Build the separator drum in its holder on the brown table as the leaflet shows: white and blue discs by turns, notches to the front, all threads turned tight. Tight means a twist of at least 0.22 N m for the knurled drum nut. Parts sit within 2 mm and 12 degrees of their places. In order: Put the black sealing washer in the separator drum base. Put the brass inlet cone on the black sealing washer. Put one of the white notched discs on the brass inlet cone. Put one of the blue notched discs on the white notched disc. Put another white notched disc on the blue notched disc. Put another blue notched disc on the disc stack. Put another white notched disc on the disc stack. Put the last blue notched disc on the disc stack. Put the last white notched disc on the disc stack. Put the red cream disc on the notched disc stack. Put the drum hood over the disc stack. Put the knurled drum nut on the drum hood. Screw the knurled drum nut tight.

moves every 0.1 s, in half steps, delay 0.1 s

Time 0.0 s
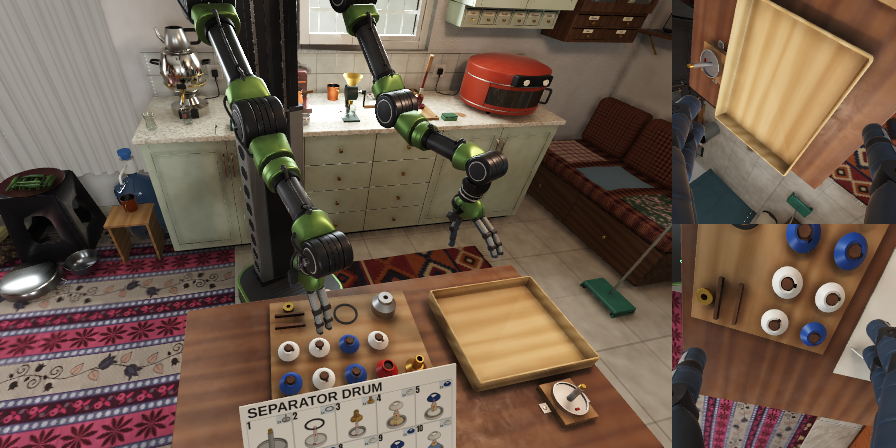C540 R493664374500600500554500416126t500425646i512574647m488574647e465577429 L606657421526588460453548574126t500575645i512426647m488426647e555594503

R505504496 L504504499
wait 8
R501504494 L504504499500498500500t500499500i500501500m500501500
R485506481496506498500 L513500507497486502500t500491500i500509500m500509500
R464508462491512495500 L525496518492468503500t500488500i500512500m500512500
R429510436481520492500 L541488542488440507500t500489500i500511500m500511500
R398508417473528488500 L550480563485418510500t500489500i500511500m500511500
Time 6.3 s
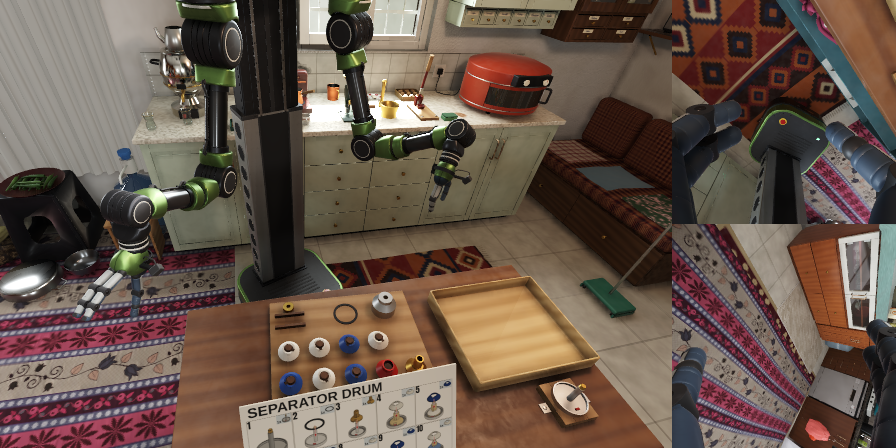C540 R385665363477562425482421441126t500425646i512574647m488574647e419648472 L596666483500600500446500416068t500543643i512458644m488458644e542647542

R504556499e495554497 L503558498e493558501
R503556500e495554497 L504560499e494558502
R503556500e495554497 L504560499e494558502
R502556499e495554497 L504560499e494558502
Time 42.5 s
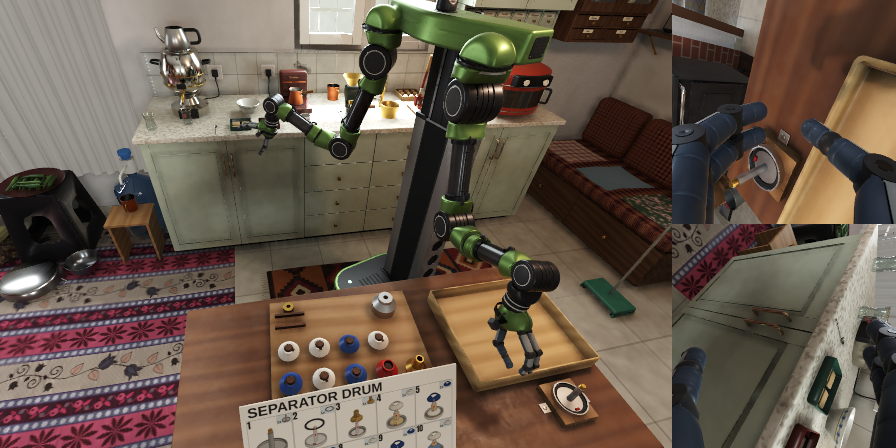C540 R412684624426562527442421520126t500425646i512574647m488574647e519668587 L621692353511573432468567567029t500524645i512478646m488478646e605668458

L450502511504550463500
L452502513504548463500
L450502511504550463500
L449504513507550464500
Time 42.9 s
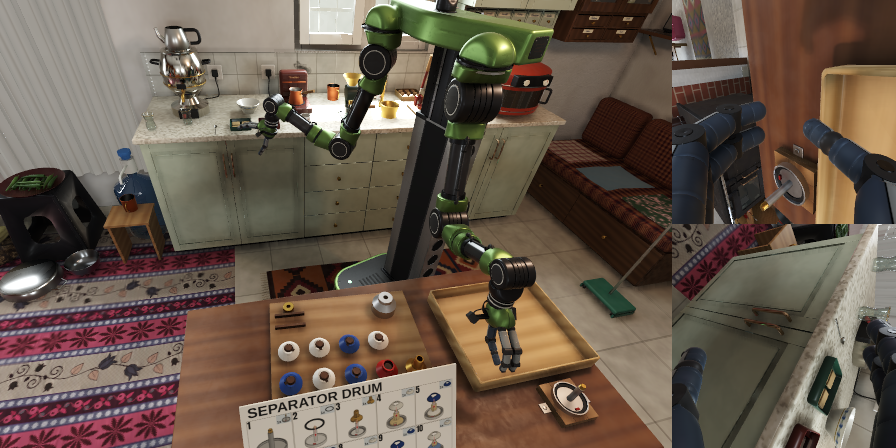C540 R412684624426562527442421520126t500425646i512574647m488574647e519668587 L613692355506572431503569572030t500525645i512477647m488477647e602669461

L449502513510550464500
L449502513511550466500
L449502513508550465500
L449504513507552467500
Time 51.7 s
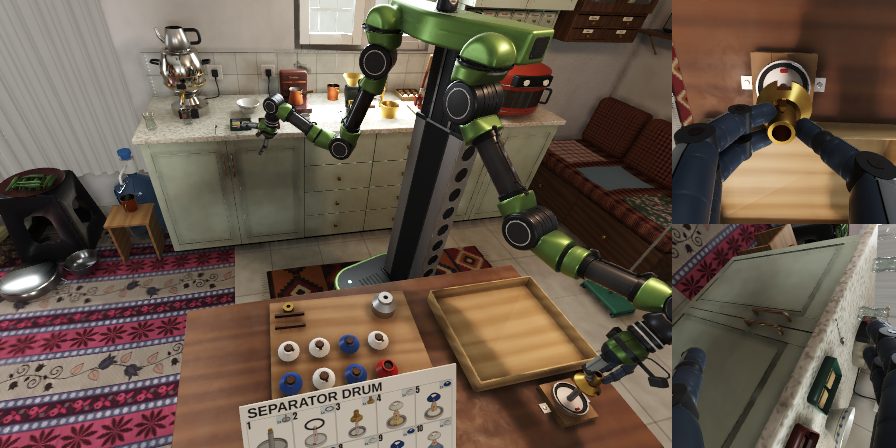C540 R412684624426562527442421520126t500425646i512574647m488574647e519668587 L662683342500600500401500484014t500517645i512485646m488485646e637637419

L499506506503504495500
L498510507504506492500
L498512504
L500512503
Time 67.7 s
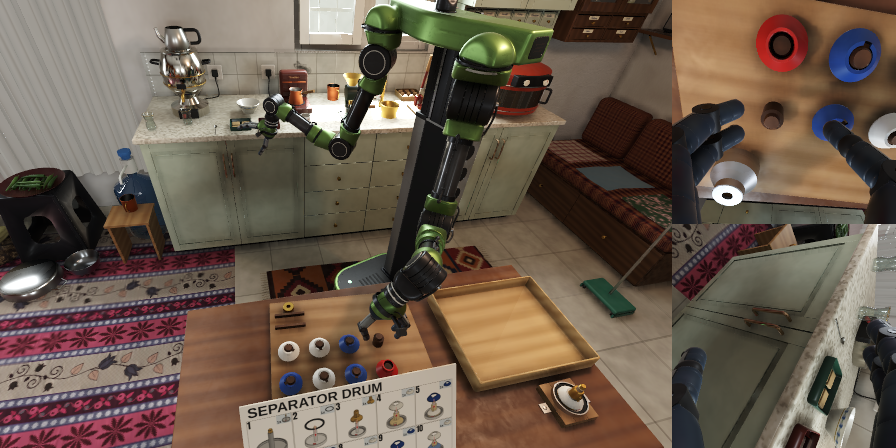C540 R412685624426562527442421520126t500425646i512574647m488574647e519668587 L535695376501600500402501479064t500541645i512460647m488460646e587666454

L404560528498498501500
L444562516
L477546506
L494526502
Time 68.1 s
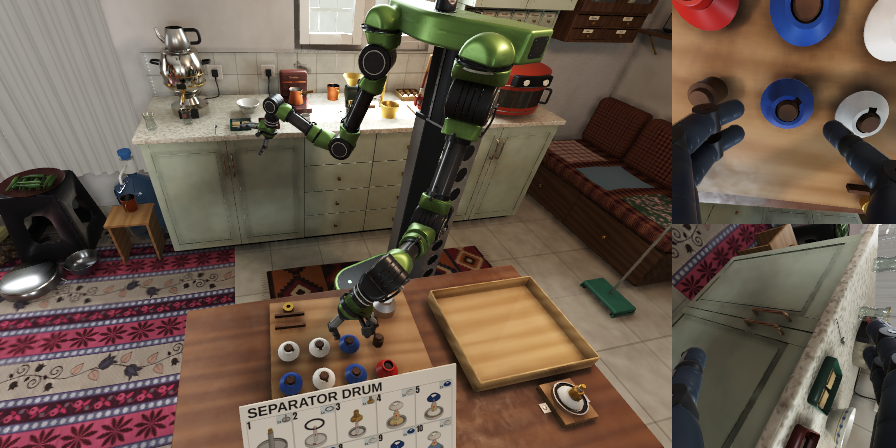C540 R412685624426562527442421520126t500425646i512574647m488574647e519668587 L522704379501600500402501478064t500541645i512460647m488460646e584666455

hold
hold
hold
hold
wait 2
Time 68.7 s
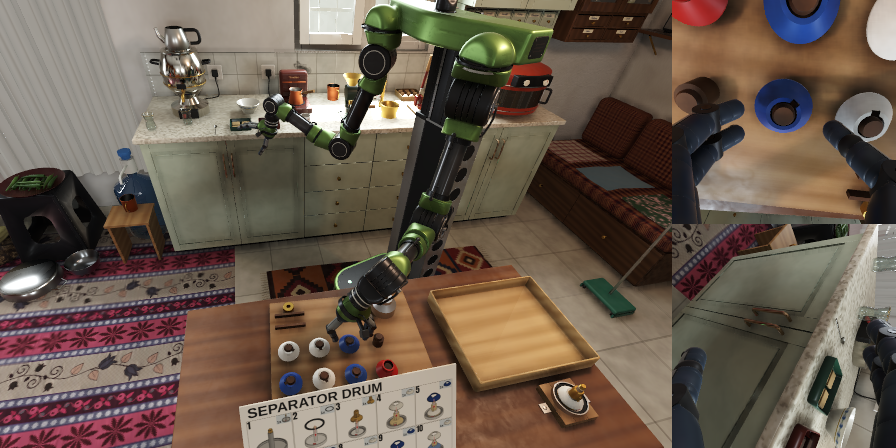C540 R412685624426562527442421520126t500425646i512574647m488574647e519668587 L522706379500600500402500478064t500541645i512460647m488460646e584666456

hold
L503502498
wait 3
L501500502
hold
L501510502
L501528502
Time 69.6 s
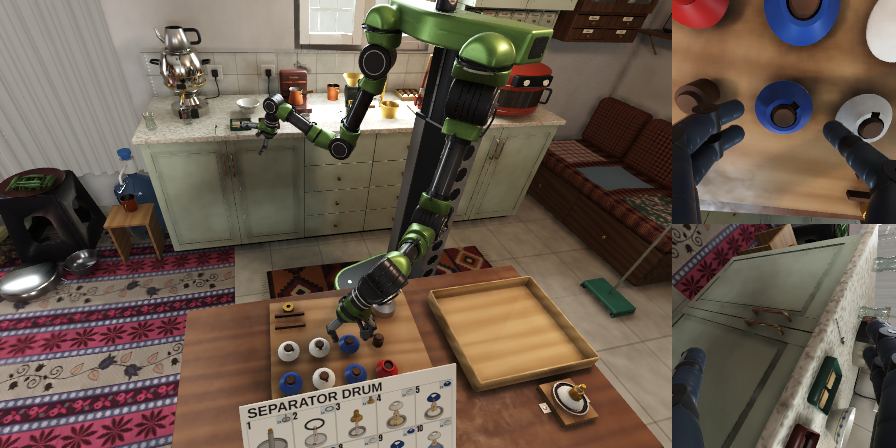C540 R412685624426562527442421520126t500425646i512574647m488574647e519668587 L522706379500600500402500478064t500541645i512460647m488460646e584666456

L500542500
L500550500
L500542500
L501528502
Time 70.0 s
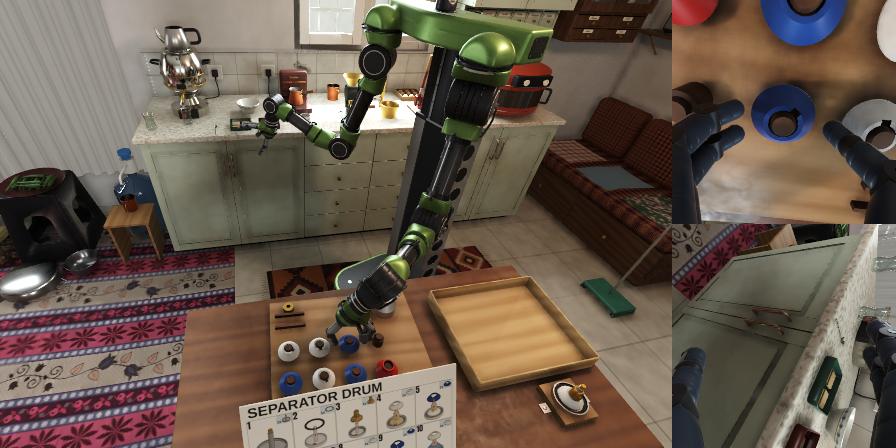C540 R412685624426562527442421520126t500425646i512574647m488574647e519668587 L522712379500600500402500478064t500541645i512460647m488460646e584667456

hold
hold
hold
L502502499501498502500t500496500i500504500m500504500
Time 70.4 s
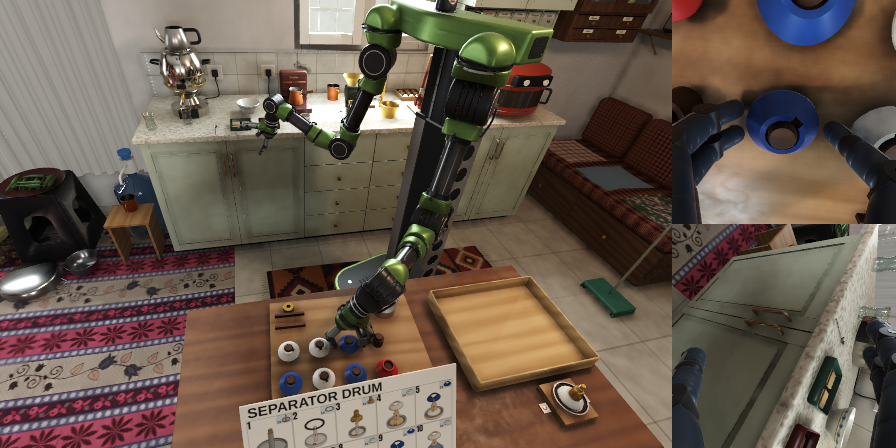C540 R412685624426562527442421520126t500425646i512574647m488574647e519668587 L522714379500600500402500478064t500541645i512460647m488460646e584667457

L502502499501496502500t500497500i500502500m500502500
Lt500496500i500503500m500503500
Lt500497500i500503500m500503500
Lt500495500i500505500m500505500
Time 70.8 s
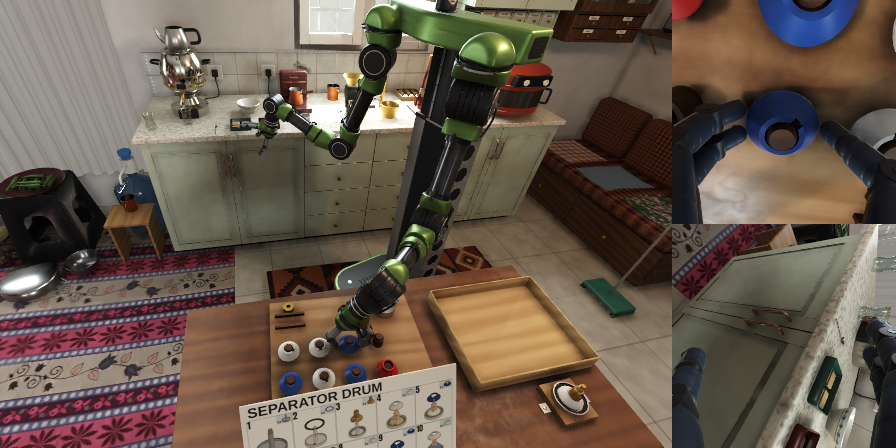C540 R412685624426562527442421520126t500425646i512574647m488574647e519668587 L522714379500600500403500476059t500538645i512462647m488462646e584667456

Lt500495500i500505500m500505500
Lt500495500i500505500m500505500
L501498502t500498500i500501500m500501500
L501478502t500495499i500504499m500503499
L503452500t500491499i500506499m500506499
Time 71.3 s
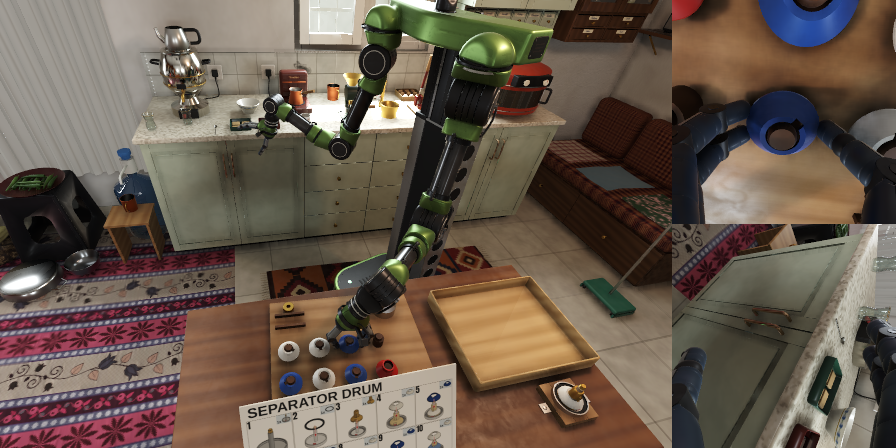C540 R412685624426562527442421520126t500425646i512574647m488574647e519668587 L522714379500600500403500476053t500536645i512465647m488465647e584667456

L512414496500496500500t500491498i500507499m500507499
L529390492500494500500t500491498i500508499m500507499
L569394481500488500500m500508499
L608416472500484500500
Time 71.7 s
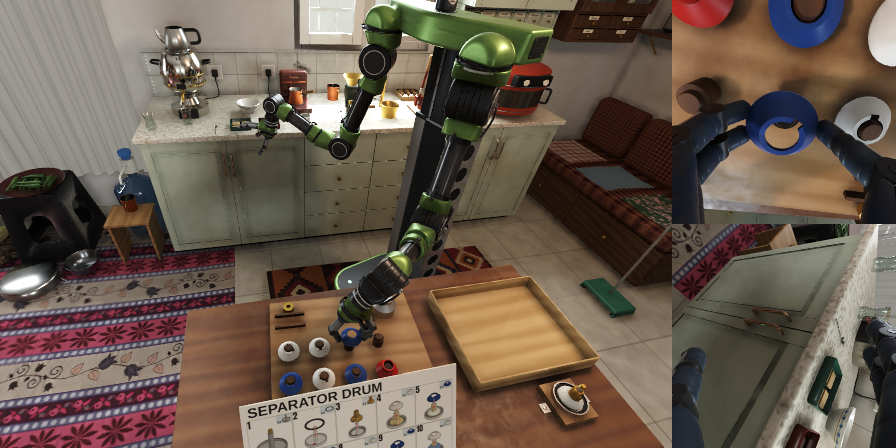C540 R412685624426562527442421520126t500425646i512574647m488574647e519668587 L523703379500600500403500475052t500534645i512465647m488465646e584666456

L642452463500480500500
L657478459502480499500
L663496457502480499500
L664502456502478499500
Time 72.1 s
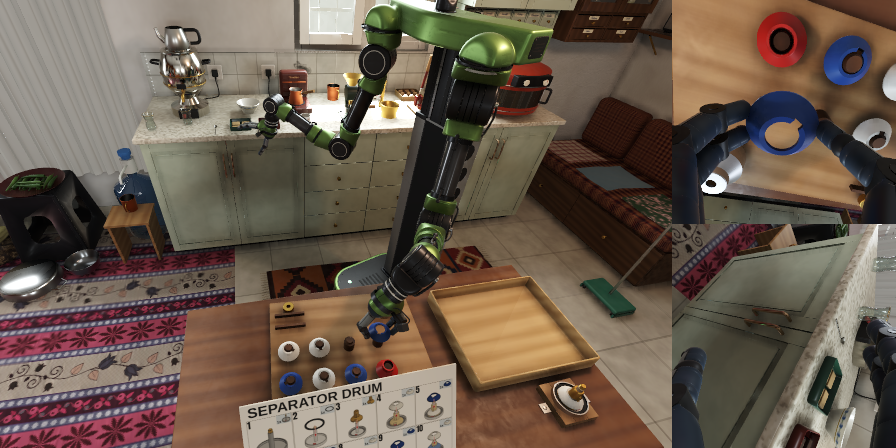C540 R412684624426562527442421520126t500425646i512574647m488574647e519668587 L546692373499600500407499464052t500534645i512465647m488465646e591667455

L664502456499476498500
L664504456499476498500
L666504457499476498500
L666504457502476499500
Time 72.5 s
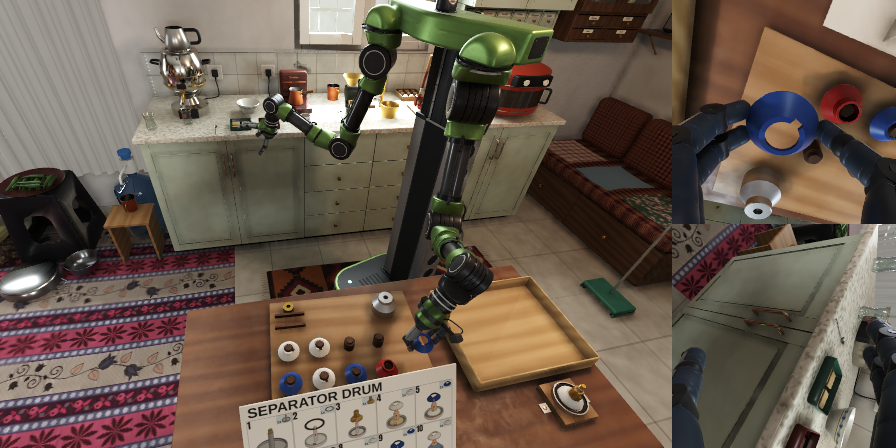C540 R412684624426562527442421520126t500425646i512574647m488574647e519668587 L570692366499600500412499453052t500534645i512465647m488465646e596667455

L666502457502476499500
L664502456502474499500
L664502456499476498500
L664502456499476498500
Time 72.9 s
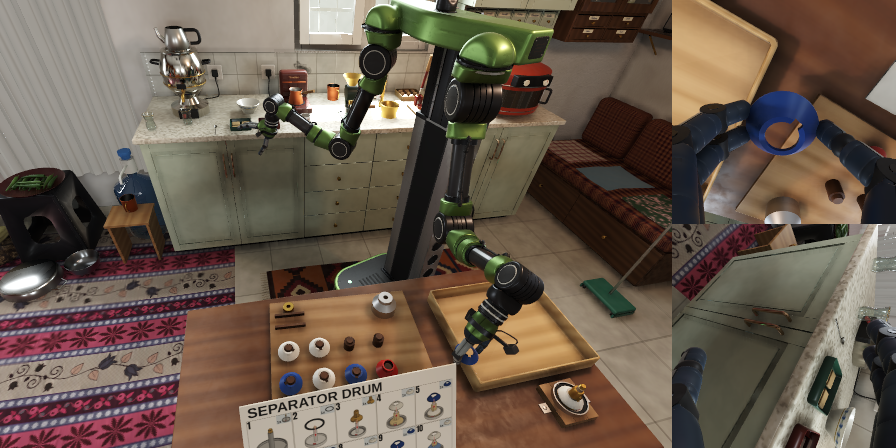C540 R412684624426562527442421520126t500425646i512574647m488574647e519668587 L597692359499600500419499442052t500534645i512465647m488465646e603666450

L666502457499476498500
L664502459500476497500
L664502459500478497500
L663502457499480498500
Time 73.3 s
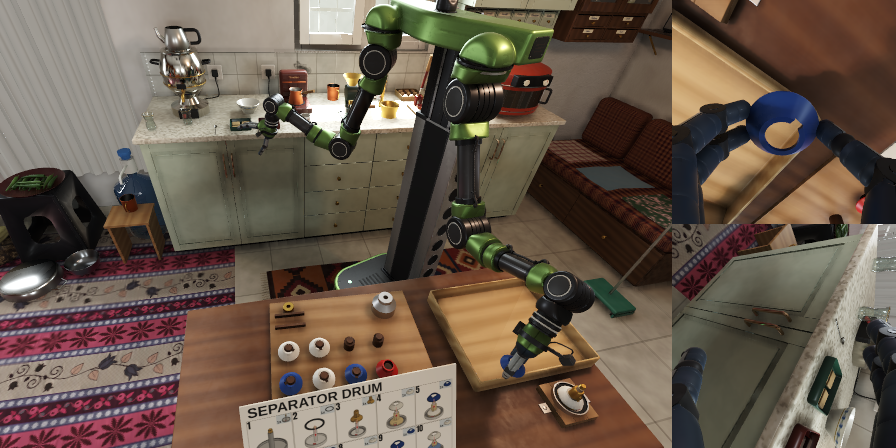C540 R412684624426562527442421520126t500425646i512574647m488574647e519668587 L624692352499600500428499431052t500534645i512465647m488465646e613662443

L657502459499482498500
L647502462499482498500
L622500470
L594500476499492498500
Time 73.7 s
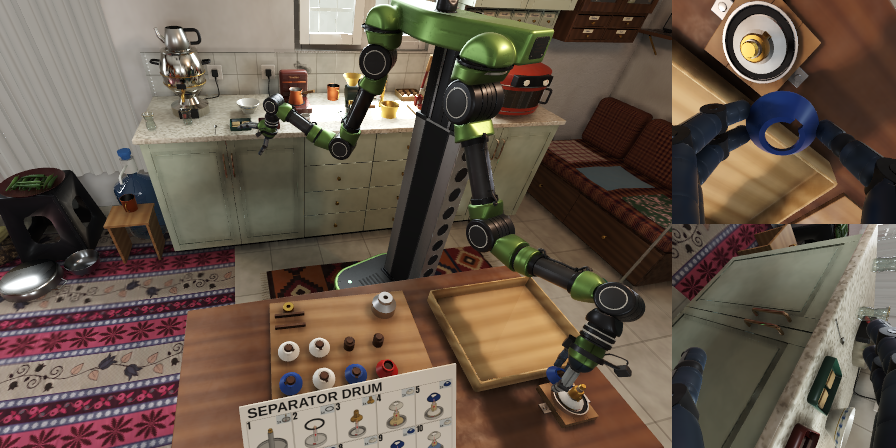C540 R412684624426562527442421520126t500425646i512574647m488574647e519668587 L653693345499600501437500423052t500534645i512465647m488465646e627653432

L556500486
L526500494
hold
hold
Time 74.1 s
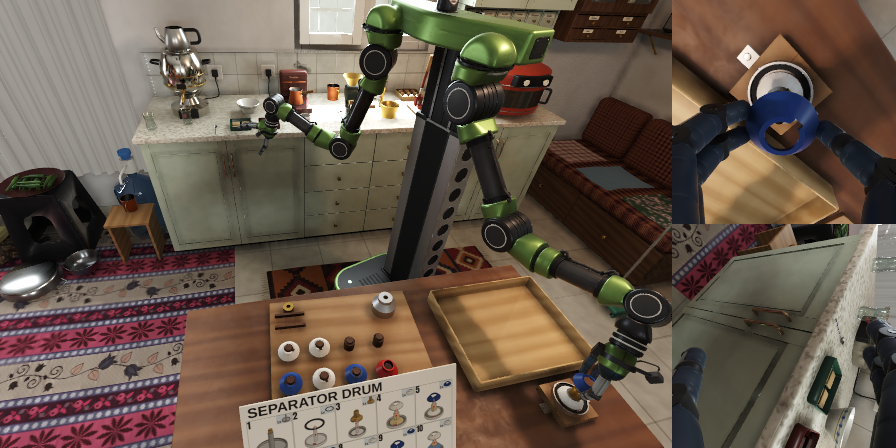C540 R412684624426562527442421520126t500425646i512574647m488574647e519668587 L662693342499600500438500421052t500534645i512465647m488465646e631649430

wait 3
L500502503
hold
L498500504
L500500503
hold
hold
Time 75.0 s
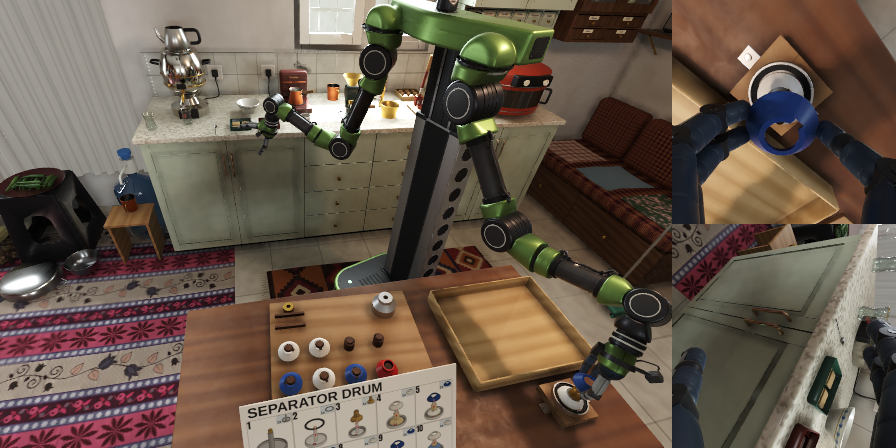C540 R412684624426562527442421520126t500425646i512574647m488574647e519668587 L662693342500600500438500421052t500534645i512465647m488465646e630650430

L502524503
L502548506500498500500
L502564506
L501564504
L502554503
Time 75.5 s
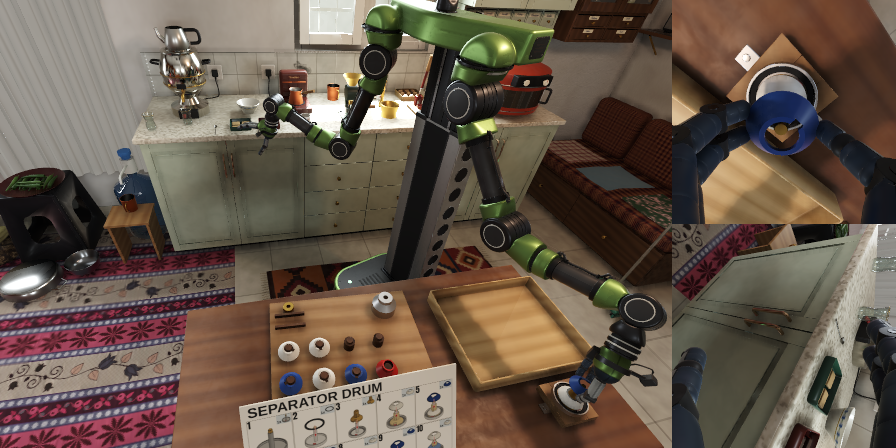C540 R412684624426562527442421520126t500425646i512574647m488574647e519668587 L662698343500600500439500421052t500534645i512465647m488465646e630651431

L501546502
L501538502
L501534502
L500524503
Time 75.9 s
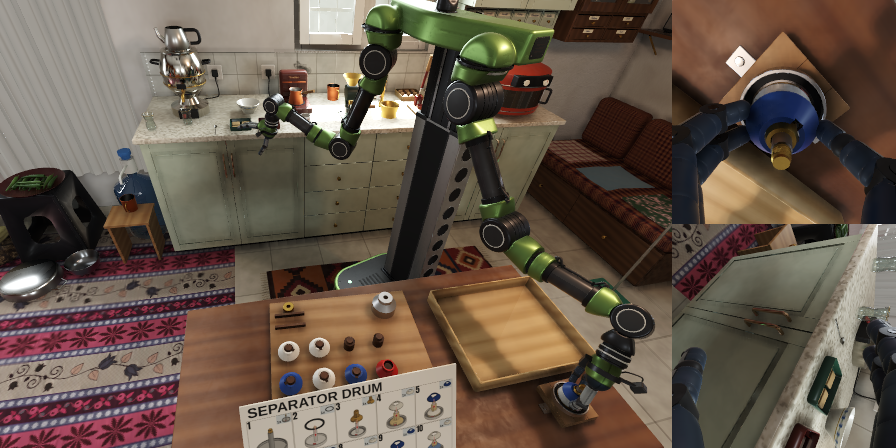C540 R412684624426562527442421520126t500425646i512574647m488574647e519668587 L662707343500600500439500421052t500534645i512465647m488465646e630651431

hold
hold
hold
L501502502t500496500i500504500m500504500
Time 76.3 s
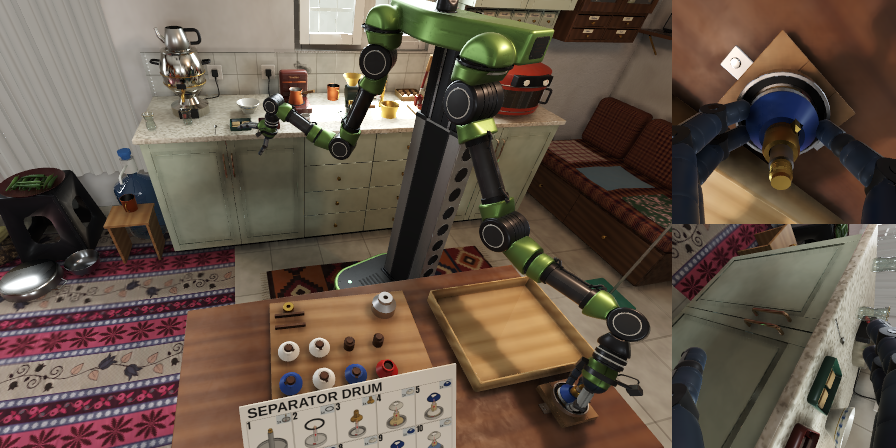C540 R412684624426562527442421520126t500425646i512574647m488574647e519668587 L662709343500600500439500421052t500534645i512465647m488465646e630651431

L501500502t500499500i500500501m500500501
L501498502t500502500i500498500m500498500
L501494502t500503500i500497500m500497500
L501474502t500504500i500496500m500496500
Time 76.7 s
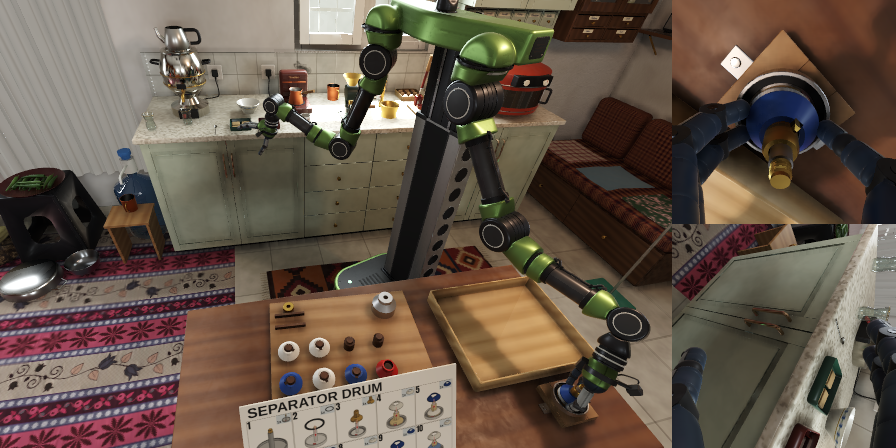C540 R412684624426562527442421520126t500425646i512574647m488574647e519668587 L662709343500600500439500421055t500536645i512464647m488465647e630651431

L500450503t500505500i500496500m500495500
L490418503m500497500
L471400508498502501500
L427416517500506500500
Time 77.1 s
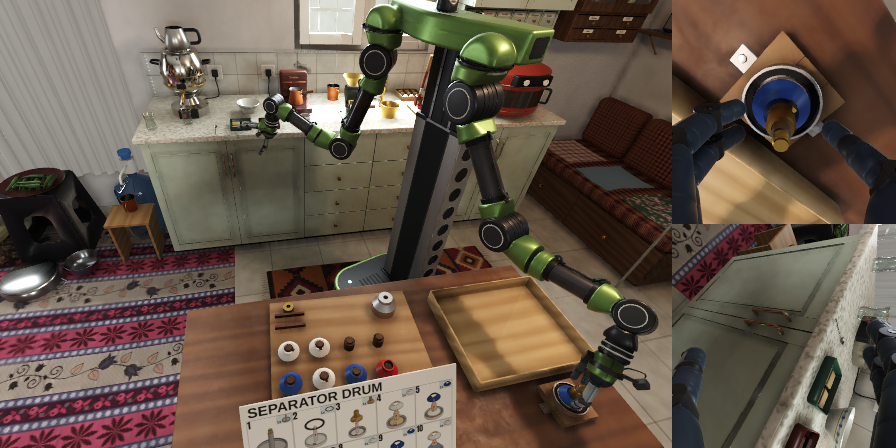C540 R412684624426562527442421520126t500425646i512574647m488574647e519668587 L661700343500600500439500421063t500541645i512460647m488460647e629651432

L386446527501508502500
L354478535501510502500
L342494536501512502500
L339502536500512500500
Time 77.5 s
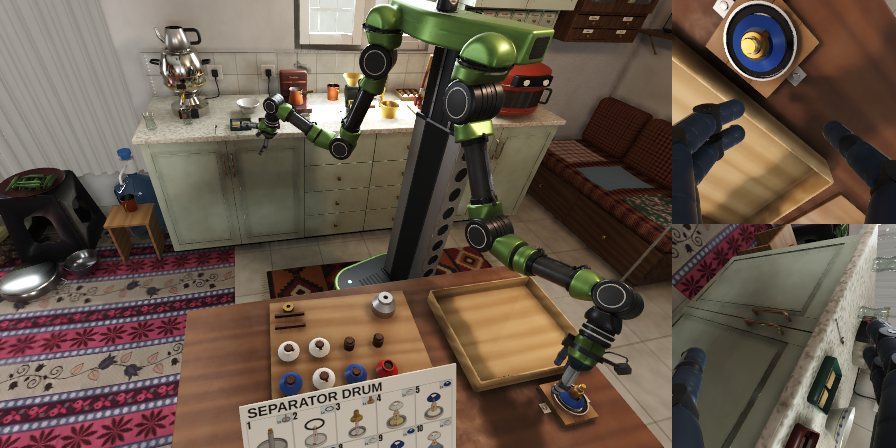C540 R412684624426562527442421520126t500425646i512574647m488574647e519668587 L643691347500600500436500423064t500541645i512460647m488460647e622656436

L339504536501512502500
L339504536501512502500
L339504536501512502500
L339504536501512502500
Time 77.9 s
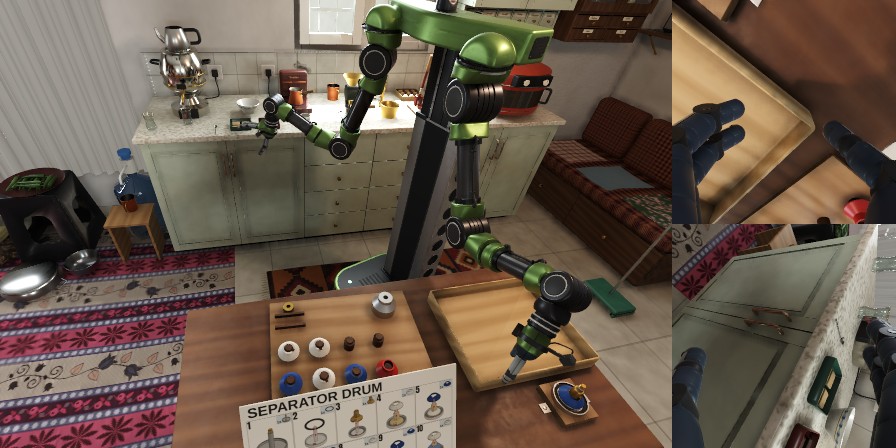C540 R412684624426562527442421520126t500425646i512574647m488574647e519668587 L613691353500600500430500429064t500541645i512460647m488460647e608664445

L339504536500512503500
L341504538498514501500
L341506538498514501500
L341506538500514500500
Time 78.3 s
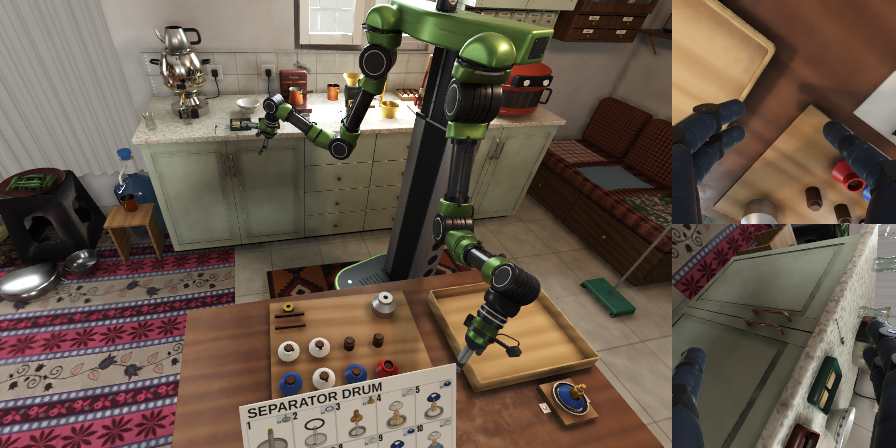C540 R412684624426562527442421520126t500425646i512574647m488574647e519668587 L589692358500600500425500433064t500541645i512460647m488460647e602666450

L341504535501514502500
L341504535501512502500
L341504535500512503500
L339504536500512503500
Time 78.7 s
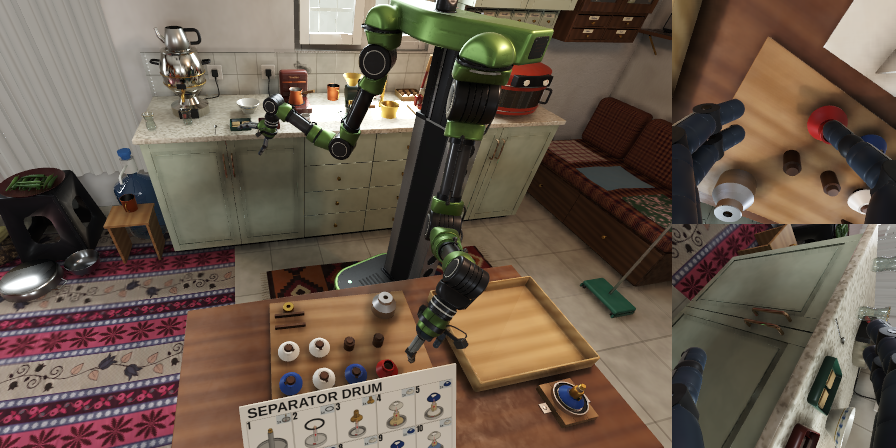C540 R412684624426562527442421520126t500425646i512574647m488574647e519668587 L559693364500600500420500440064t500541645i512460647m488460647e593667453

L339504536500512503500
L339504536498512501500
L339506536498512501500
L341508535498512501500
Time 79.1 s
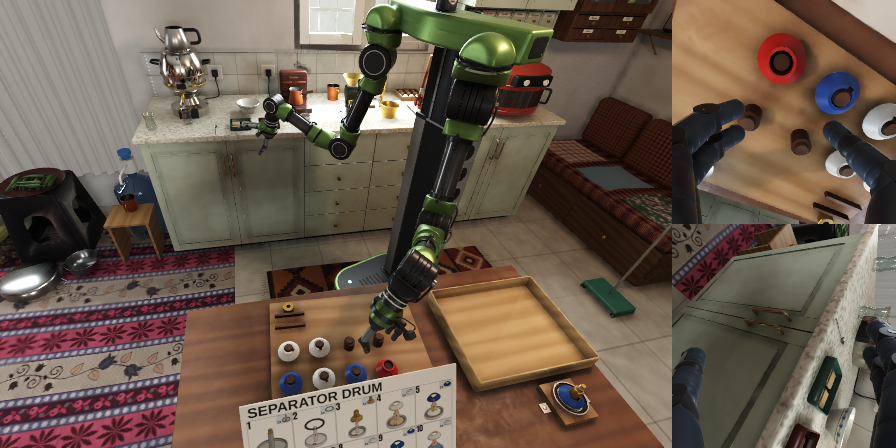C540 R412685624426562527442421520126t500425646i512574647m488574647e519668587 L536693369500600500417500445064t500541645i512460647m488460647e587666452

L344514535501512502500
L355530534501510502500
L374546529500508503500
L412558521
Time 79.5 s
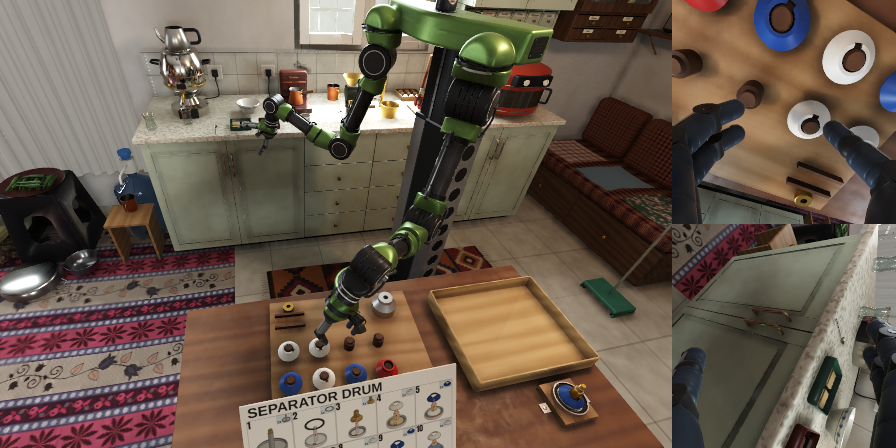C540 R412685624426562527442421520126t500425646i512574647m488574647e519668587 L510696374500600501413501450064t500541645i512460647m488460647e577663450

L449560513
L479544506
hold
hold
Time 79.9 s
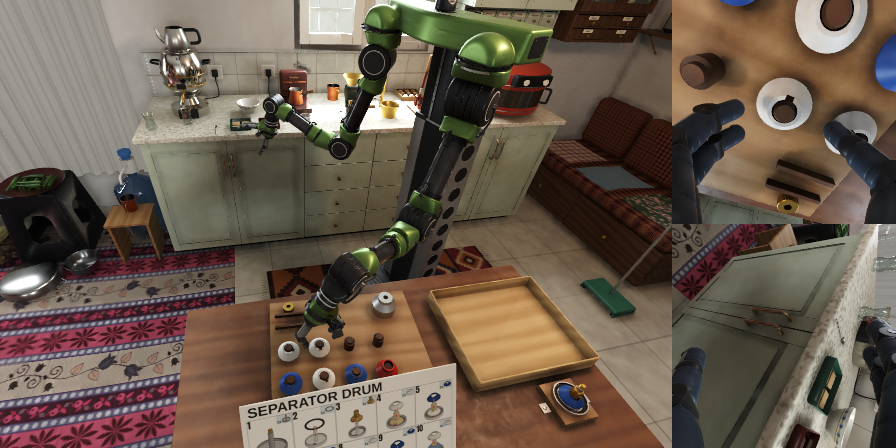C540 R412685624426562527442421520126t500425646i512574647m488574647e519668587 L501705376500600500413500451064t500541645i512460647m488460647e572661450

hold
hold
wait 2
L503500498
hold
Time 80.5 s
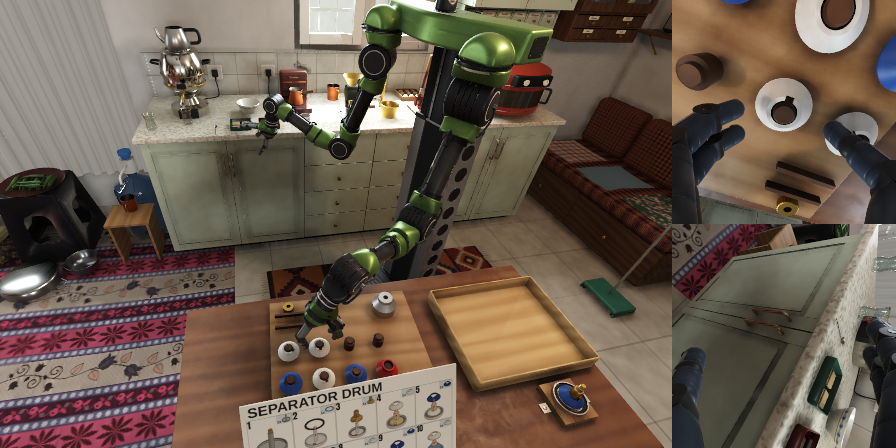C540 R412685624426562527442421520126t500425646i512574647m488574647e519668587 L501705376499600500413499451064t500541645i512460647m488460647e572662450

hold
hold
hold
L502520499
L500538500
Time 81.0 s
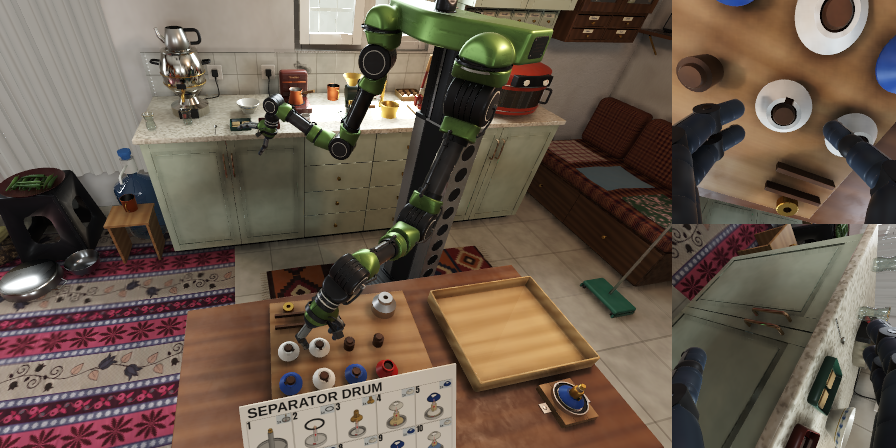C540 R412685624426562527442421520126t500425646i512574647m488574647e519668587 L501705376499600500413499451064t500541645i512460647m488460647e572661450

L500554500502502499500
L500554500
L500538500
hold
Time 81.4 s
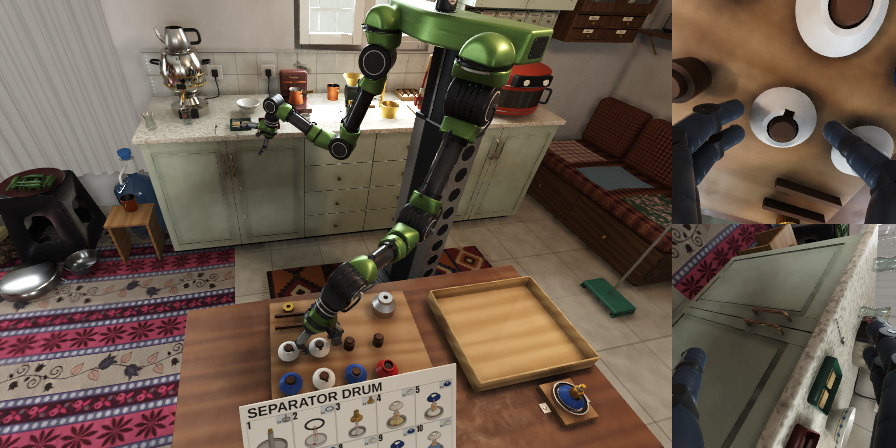C540 R412685624426562527442421520126t500425646i512574647m488574647e519668587 L501713376500600501412500452064t500541645i512460647m488460647e572661450

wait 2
L503502500
hold
Lt500492501i500508500m500505500
L502502499500502500500t500490501i500510500
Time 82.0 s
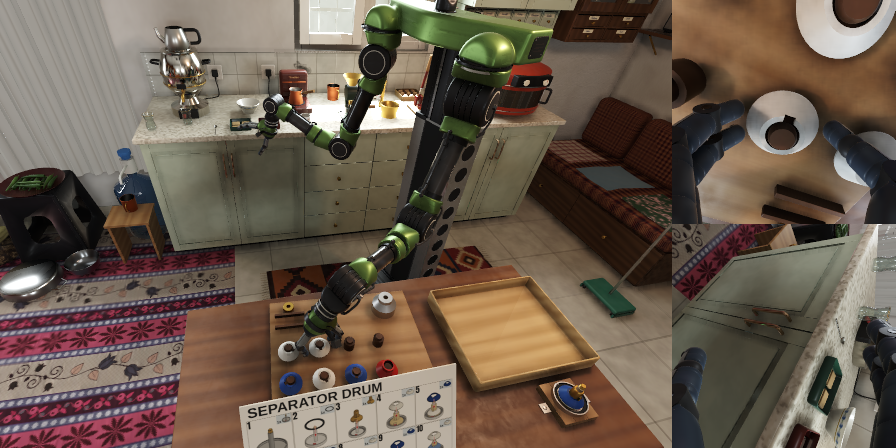C540 R412685624426562527442421520126t500425646i512574647m488574647e519668587 L501714376500600500412500452064t500541645i512460647m488460647e572661450

L502502499500504500500t500495501i500505500m500505500
Lm500505500
L501502502t500497499i500503499m500501500
Lt500493499i500506499m500503500
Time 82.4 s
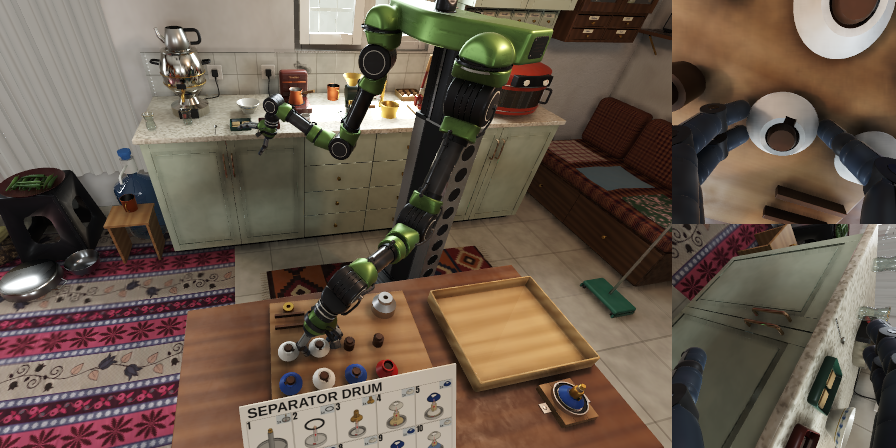C540 R412685624426562527442421520126t500425646i512574647m488574647e519668587 L501714375500600500411500454054t500536646i512465647m488464647e572661449

L501502502t500490498i500508499m500505499
Lt500489498i500508499m500506499
L503488500i500509499m500507499
L503464500i500509498
L509428498
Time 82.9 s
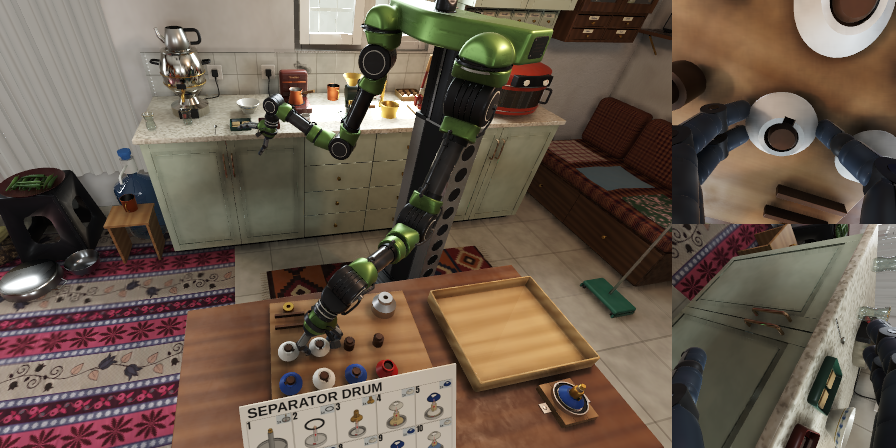C540 R412685624426562527442421520126t500425646i512574647m488574647e519668587 L501713376500600501411500454052t500534645i512465647m488464647e572661449

L520394499
L554388498
L600406497
L642440495
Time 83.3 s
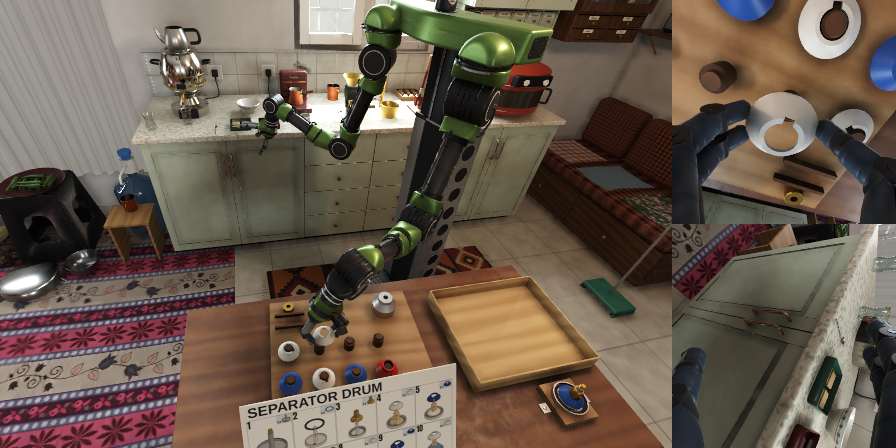C540 R412685624426562527442421520126t500425646i512574647m488574647e519668587 L505697375500600500411500454052t500534645i512466647m488464647e573661449

L666468493500502500500
L676488490
L678500489
L678504486500502497500
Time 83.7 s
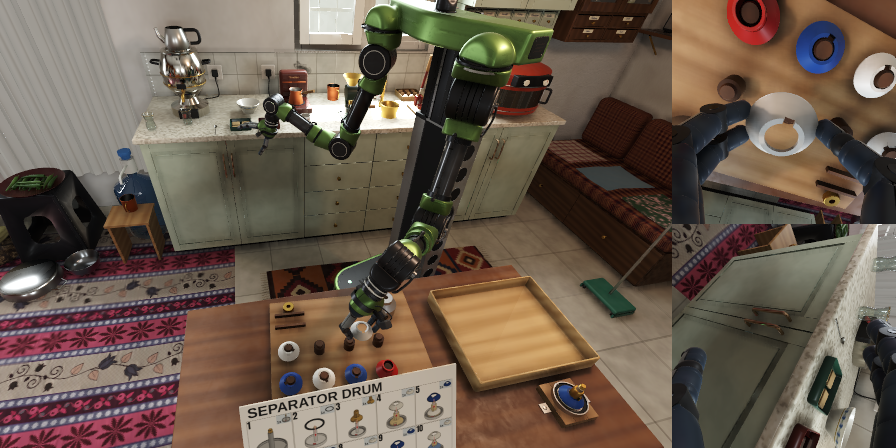C540 R412684624426562527442421520126t500425646i512574647m488574647e519668587 L535691374499600500411499454052t500534645i512466647m488464647e587667455

L676504483
L677502479
L676502477
L675502473
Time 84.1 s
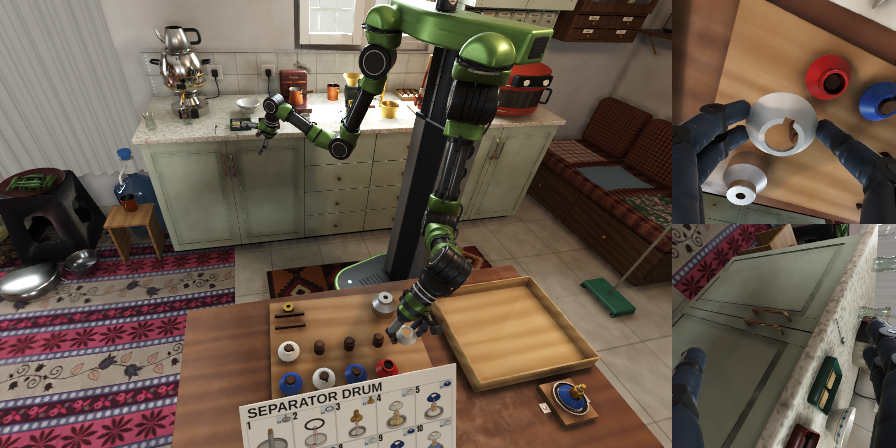C540 R412685624426562527442421520126t500425646i512574647m488574647e519668587 L560691371500600500411499455052t500534645i512466647m488464647e593668458

L674504468502502499500
L673504464
L674502461
L671502458
